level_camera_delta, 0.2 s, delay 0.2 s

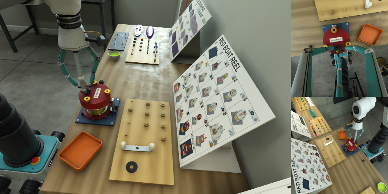R -188 392 472, 0 100 0, -66 0 -75, 46, tips 0 -30 200, 26 15 200, -25 15 200. Base. Camera 530, 4 68 73, 100 -6 0

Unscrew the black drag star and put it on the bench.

R505500501500620500499t500500500i500500500m500500500 B500500500
